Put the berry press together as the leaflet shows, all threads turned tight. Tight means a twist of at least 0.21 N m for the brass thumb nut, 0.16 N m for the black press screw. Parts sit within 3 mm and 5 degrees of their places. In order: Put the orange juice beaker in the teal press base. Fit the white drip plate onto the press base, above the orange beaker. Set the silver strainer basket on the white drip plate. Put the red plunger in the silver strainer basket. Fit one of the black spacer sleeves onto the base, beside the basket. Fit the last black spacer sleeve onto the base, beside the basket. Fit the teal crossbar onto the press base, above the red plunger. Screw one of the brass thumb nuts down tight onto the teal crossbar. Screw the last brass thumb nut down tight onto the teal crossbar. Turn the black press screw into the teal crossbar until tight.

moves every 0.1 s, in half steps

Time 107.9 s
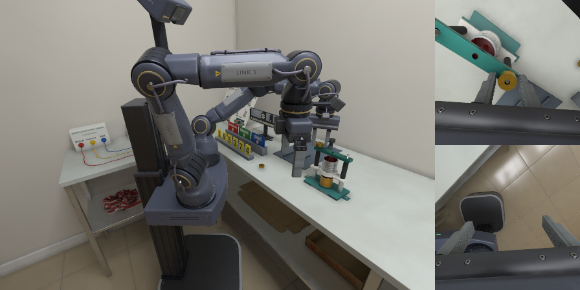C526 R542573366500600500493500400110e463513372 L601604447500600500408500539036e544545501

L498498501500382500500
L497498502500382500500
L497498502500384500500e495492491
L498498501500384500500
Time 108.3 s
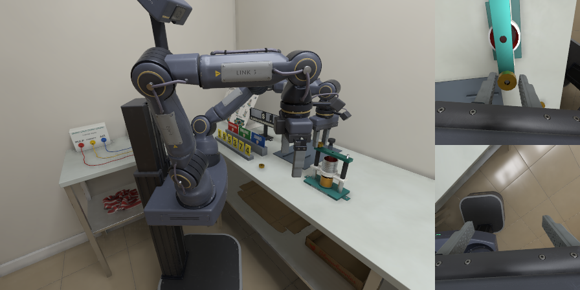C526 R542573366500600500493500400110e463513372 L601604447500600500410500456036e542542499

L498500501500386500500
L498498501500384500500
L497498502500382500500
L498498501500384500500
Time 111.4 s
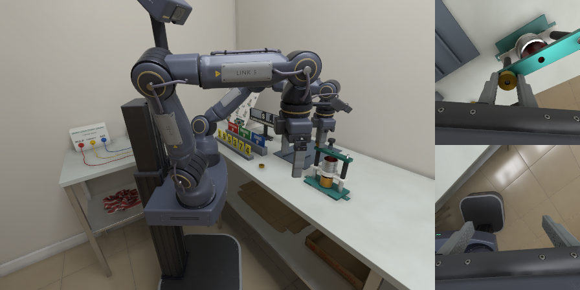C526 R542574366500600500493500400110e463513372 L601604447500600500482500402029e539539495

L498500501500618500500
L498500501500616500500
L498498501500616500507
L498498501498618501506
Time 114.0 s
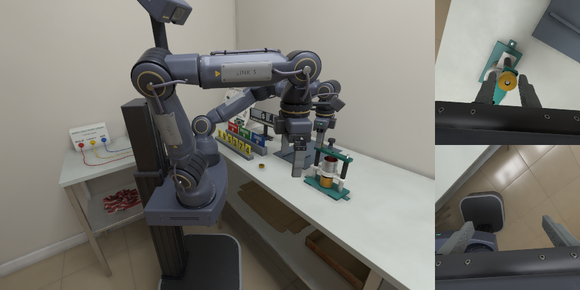C526 R541573366500600500493500400110e463514372 L601604447500600500559500581035e547551504

L498500501500492500500
L498500501500452500500e502502496
L498498501500410500500
L498498501500388500500
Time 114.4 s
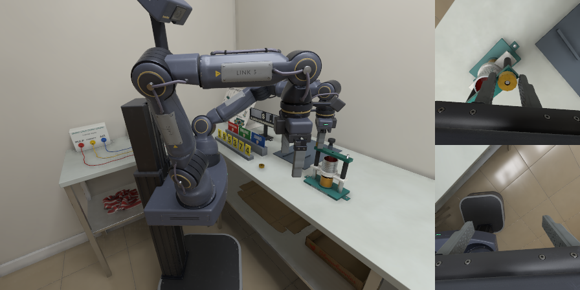C526 R542574366500600500493500400110e463514372 L601604447500600500520500598035e547551504

L498498501500382500500
L497498502500384500500
L498498501500382500500e494490494
L498498501500382500500
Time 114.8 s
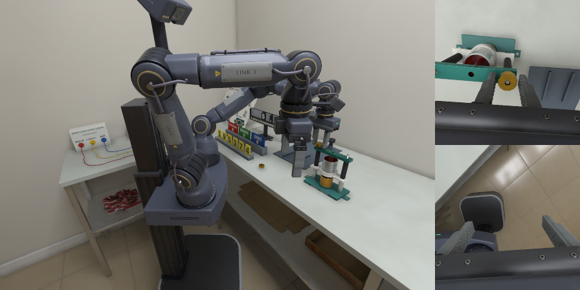C526 R542573366500600500493500400110e463513372 L601604447500600500449500586035e545547502

L499500503500382500500
L498498504500384500500
L497498502500384500500
L498498501500386500500e494492490
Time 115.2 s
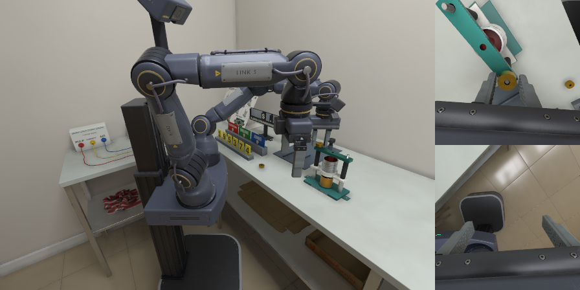C526 R541574366500600500493500400110e463513372 L601604447500600500400500508035e543544501

L498498501500384500500
L498498501500382500500
L498498501500384500500
L498498501500382500500
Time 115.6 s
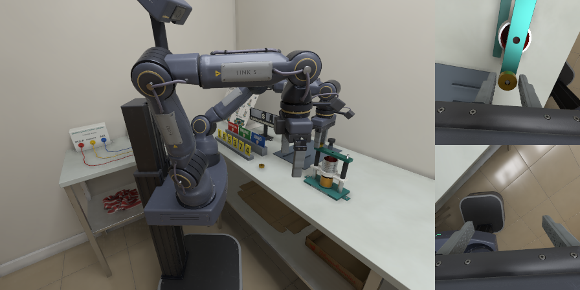C526 R542573366500600500493500400110e463513372 L601604447500600500428500430035e541542498

L498498501500382500500
L497498502500384500500e494494490
L497498502500382500500
L497500502500384500500
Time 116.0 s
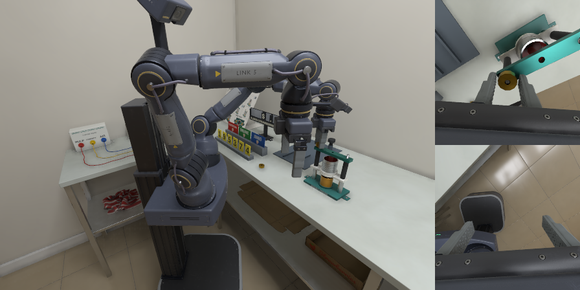C526 R542574366500600500493500400110e463514372 L601604447500600500493500400035e539540496

L498498501500384500500
L498498501500382500500
L498498501500382500500
L499500503500384500500
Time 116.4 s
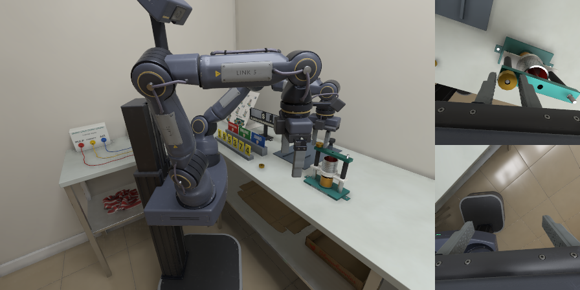C526 R542574366500600500493500400110e463514372 L601604447500600500578500437035e537537492

L499498503500384500500e493494488
L498498501500384500500
L497498502500392500489
L497498502500428500500
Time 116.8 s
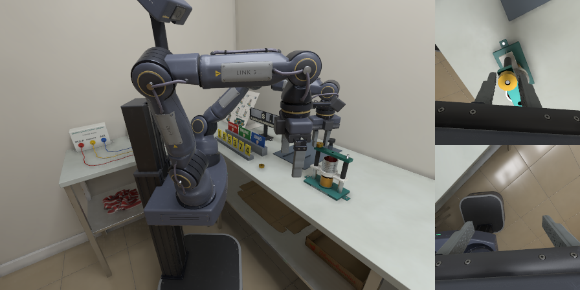C526 R542574366500600500493500400110e463513372 L601604447499600500599501510035e535536489

hold
hold
L497500502500500500500
hold
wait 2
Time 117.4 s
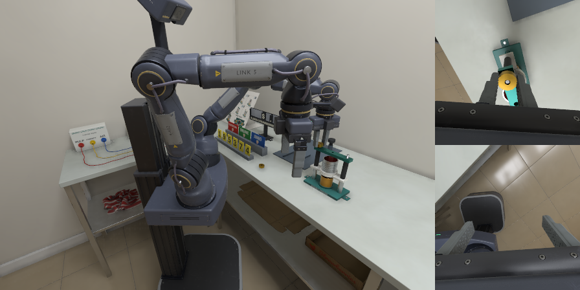C526 R542574366500600500493500400110e463513372 L601604447500600500599500516027e535535488

L497500502500548500500
L497500502500594500500
L497500502500616500500
L497500502500616500500
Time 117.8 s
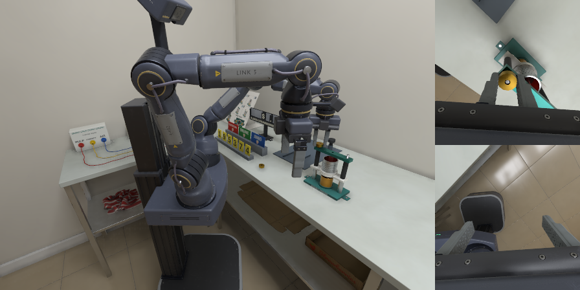C526 R542574366500600500493500400110e463513372 L601604447500600500588500453027e536536490

L498500501500618500500e515514522
L498500501500616500500
L498500501500616500500
L498500501498616501500
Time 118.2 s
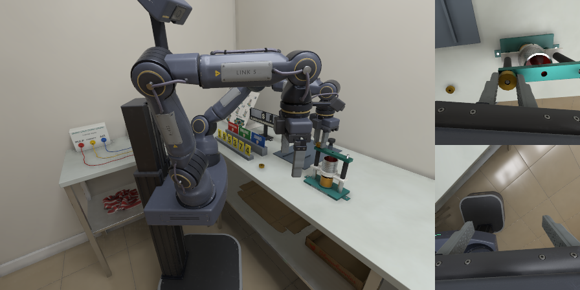C526 R541573366500600500493500400110e463513372 L601604447500600500534500406027e538538494

L498500501498618501500
L498500501500620500500
L498500501500616500500
L498500501500616500500e513516515
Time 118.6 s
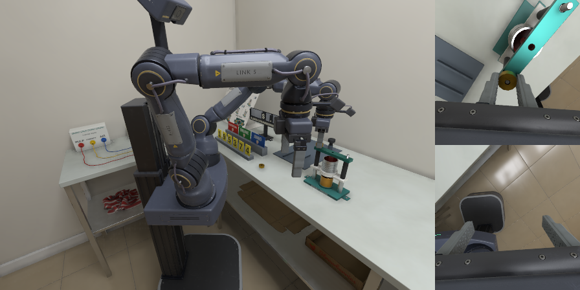C526 R542573366500600500493500400110e463513372 L601604447500600500451500413027e540540497

L498500501500616500500
L498500501498618501500
L498500501498618501500
L498500501500616500500
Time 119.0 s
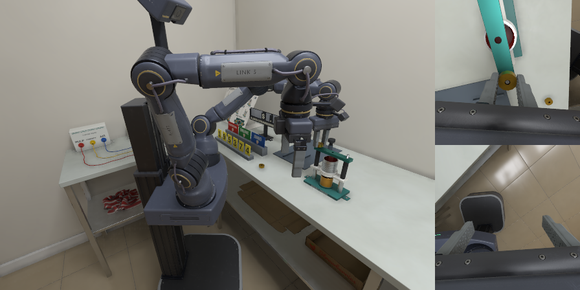C526 R542574366500600500493500400110e463513372 L601604447500600500401500488027e543543499

L498500501500616500500
L498500501500616500500e511520512
L498500501498618501500
L498500501498618501500
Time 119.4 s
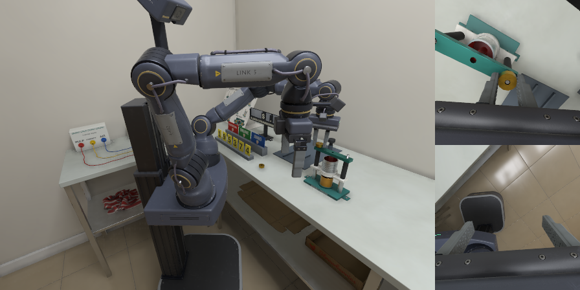C526 R542574366500600500493500400110e463513372 L601604447500600500425500567028e545546502

L498500501500618500500
L497500502500616500500
L497500502500616500500
L497500502500618500500e510520510
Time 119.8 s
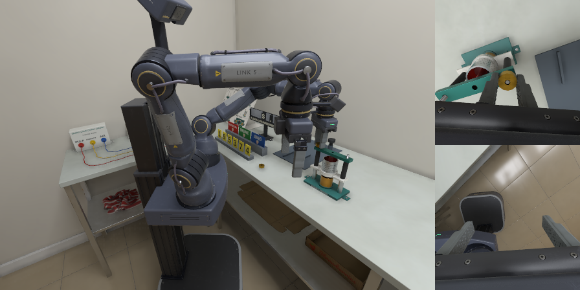C526 R542574366500600500493500400110e463513372 L601604447500600500500500600027e546549503

L497500502498618501500
L497500502498610501500
L497500502500572500500
L497500502500528500500
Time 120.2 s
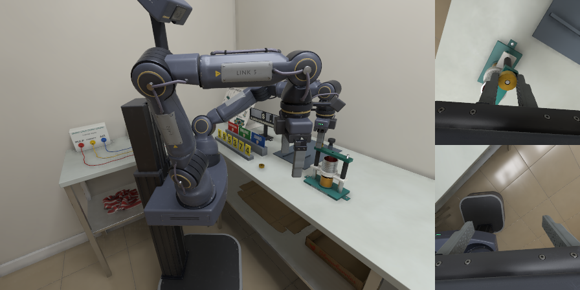C526 R542574366500600500493500400110e463514372 L601604447500600500559500581027e548552504

hold
hold
L497500502500500500510
L497500502500500500508
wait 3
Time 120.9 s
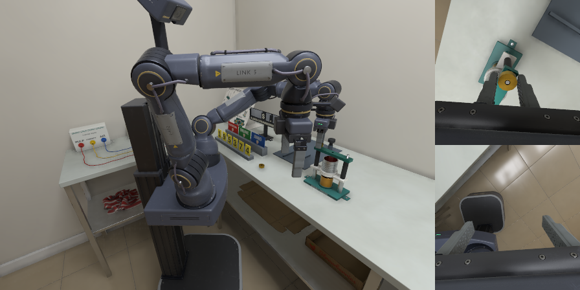C526 R542574366500600500493500400110e463514372 L601604447500600500560500580031e548552504

L498498501
L498498501500492500500
L498498501500452500500
L498498501500408500500
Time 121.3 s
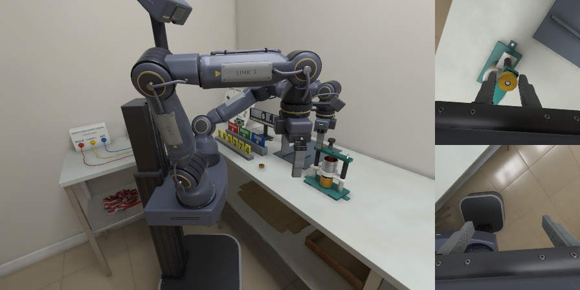C526 R542574366500600500493500400110e463514372 L601604447499600500548500588035e548551504

L498496501499386498500e495490496
L498498501499380498500
L498500504500382500500
L498498501500384500500
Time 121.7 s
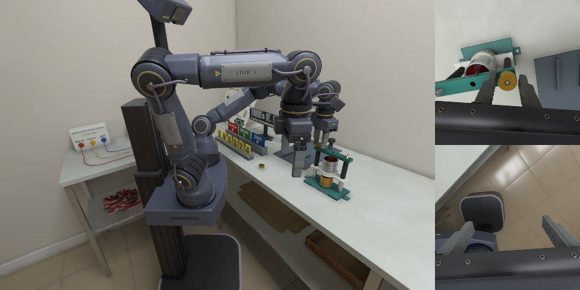C526 R542573366500600500493500400110e463514372 L601604447500600500477500597035e546548503

L498498501500382500500
L498498501500382500500
L497498502500380500500e495492491
L498498501500382500500
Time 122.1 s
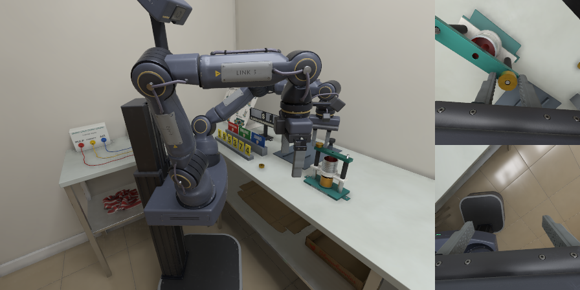C526 R542574366500600500493500400110e463514372 L601604447500600500407500537035e544545501

L498498501500382500500
L498498501500380500500
L497498502500382500500
L497500502500380500500
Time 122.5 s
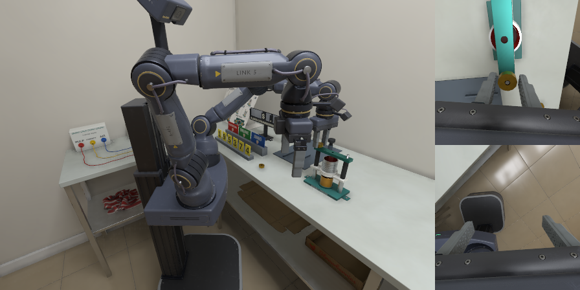C526 R542573366500600500493500400110e463514372 L601604447500600500411500454035e542542499

L498498501500382500500e494490490
L498498501500380500500
L499498503500380500500
L497498502500380500500
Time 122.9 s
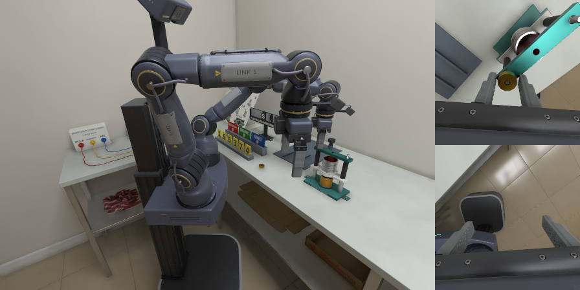C526 R542573366500600500493500400110e463513372 L601604447500600500467500406035e540540496

L497498502500382500500
L498500501500382500500
L498500501500384500500e493496488
L498498501500392500488
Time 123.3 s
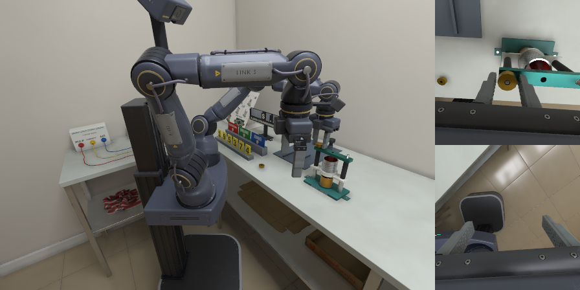C526 R542574366500600500493500400110e463513372 L601604446500600500558500418035e538538493

L498498504500428500500
L498498501500474500500
hold
hold
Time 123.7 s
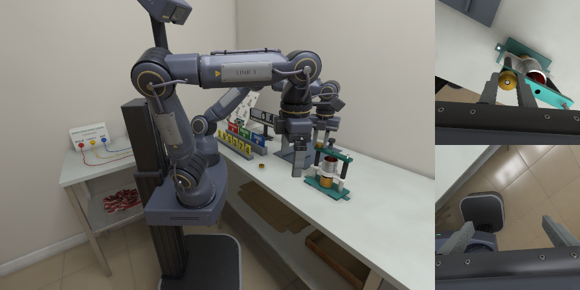C526 R542573366500600500493500400110e463513372 L601604447499600500581500441027e537537492

L498498501499500498500
hold
L498498501500500500496
hold
hold
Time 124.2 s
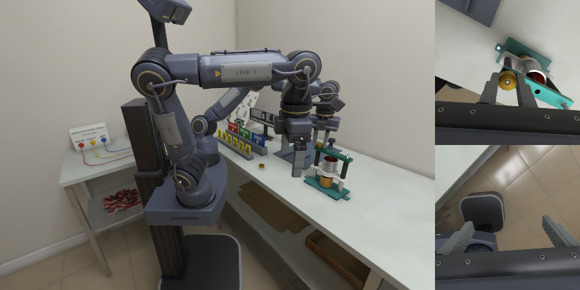C526 R542573366500600500493500400110e463513372 L601604447500600500581500441027e537537492

L497498502500544500500
L497498502500588500500
L497498502500608500500
L497498502500612500500
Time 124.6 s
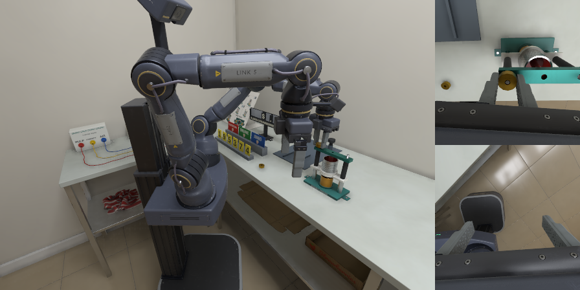C526 R542574366500600500493500400110e463513372 L601604447500600500533500406027e538538494

L498498501500610500500
L498498501500612500500
L498498501500612500500e514516517
L498498501500612500500
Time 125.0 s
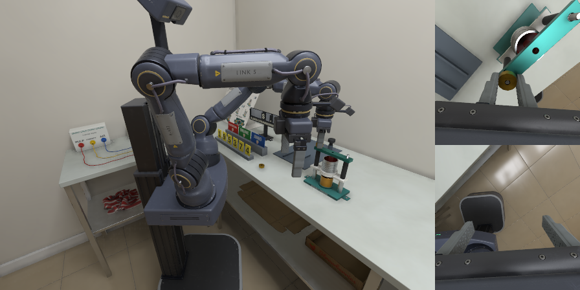C526 R541573366500600500493500400110e463513372 L601604447500600500464500407027e540540497

L498498501500608500500
L498498501500610500500
L498498501500610500500
L498498501500612500500
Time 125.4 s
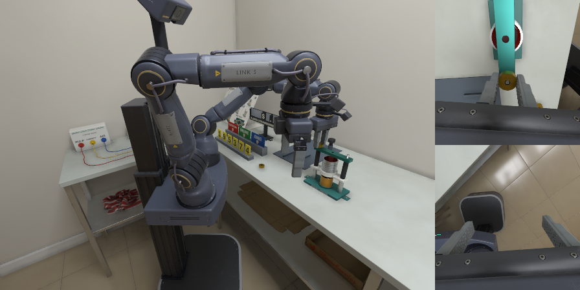C526 R542574366500600500493500400110e463513372 L601604447500600500405500470027e542543499

L498498501500608500500
L498498501500610500500e513520511
L498498501500610500500
L498498501498610501500
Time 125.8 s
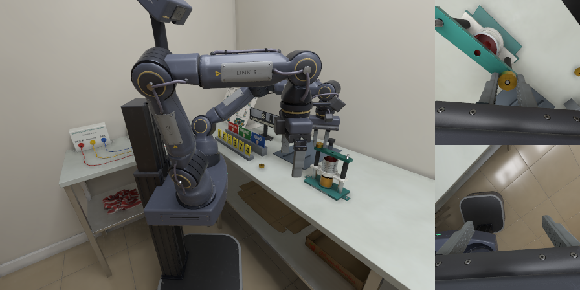C526 R542574366500600500493500400110e463513372 L601604447500600500411500547027e544546501

L498498501500610500500
L498498501500606500504
L498498501500570500500
hold
